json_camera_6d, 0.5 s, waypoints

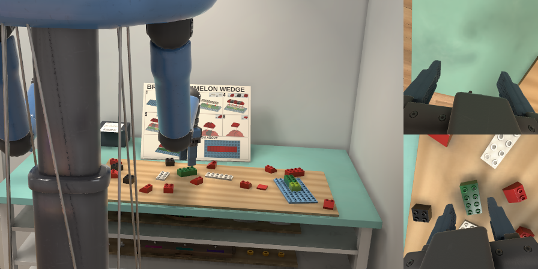R -50 87 1982, -3 95 31, 49 29 -82, 53. L -523 44 1905, -4 95 31, 100 2 5, 94. Base. Camera 767, 4 -95 -31
{"right": {"position": [-0.050, 0.087, 1.982], "rotation": [0.873, -0.125, 0.471, 0.486, 0.291, -0.824], "gripper": 0.053}, "left": {"position": [-0.523, 0.044, 1.905], "rotation": [-0.042, -0.312, 0.949, 0.998, 0.024, 0.052], "gripper": 0.094}, "base": [0.000, 0.000, 0.000]}

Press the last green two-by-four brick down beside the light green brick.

{"right": {"position": [-0.051, 0.104, 1.986], "rotation": [0.873, -0.125, 0.472, 0.487, 0.291, -0.824], "gripper": 0.053}, "left": {"position": [-0.523, 0.044, 1.906], "rotation": [-0.042, -0.312, 0.949, 0.998, 0.024, 0.052], "gripper": 0.094}, "base": [0.000, 0.000, 0.000]}
